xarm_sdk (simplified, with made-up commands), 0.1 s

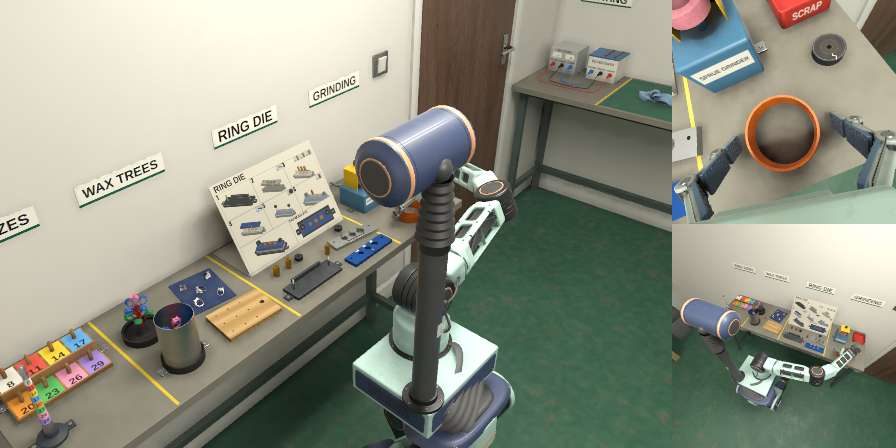R 498 -564 17, 50 -7 -86, -14 -99 0, 138. Base. Camera -562 857 1135, 59 -59 -55, -72 -69 -3
arm.set_servo_cartesian([498.0, -564.0, 17.2, -180.0, -30.4, -8.0])
arm.set_gripper_position(850)
base.move(0.0, 0.0, 0.0)

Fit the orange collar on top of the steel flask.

arm.set_servo_cartesian([498.0, -564.0, 17.4, -179.9, -30.4, -8.0])
arm.set_gripper_position(604)
base.move(0.1, -0.2, 0.0)
